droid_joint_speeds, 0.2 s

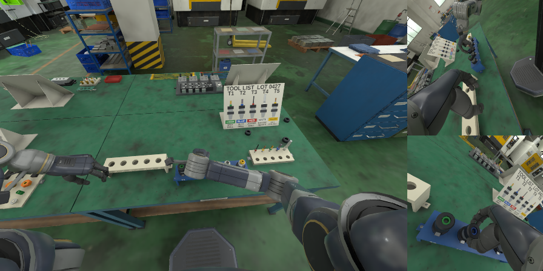R joints 18 39 -84 102 3 -97 79, 427 -3 145, 0 1 -100, 99 -17 0, 34, tips 15 22 124, 24 70 126, 7 72 125, -10 43 56, -22 41 51. L joints 94 61 -71 96 99 -101 -73, 341 375 253, 0 0 -100, -25 97 0, 40, tips 15 -19 124, 24 -74 125, 7 -74 125, -10 -40 66, -21 -39 60. Torso joints 734. Base. Camera 110 -5 741, 64 -6 -77, -9 -100 0

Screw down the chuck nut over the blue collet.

[-0.61, 0.03, 0.43, -0.32, -0.08, -0.64, 0.81, 0.80, 0.000, -0.007, 0.005, 0.000, 0.007, 0.000, 0.000, 0.000, 0.000, 0.000, 0.000, 0.000, 0.000, 0.000, 0.000, 0.00, 0.00, 0.00, 0.03, 0.00, 0.00, 0.02, 0.58, 0.000, 0.000, 0.000, 0.000, 0.000, 0.000, 0.000, 0.000, 0.000, 0.000, 0.000, 0.000, 0.000, 0.000, 0.000, -0.001, 0.000, 0.000, 0.00]
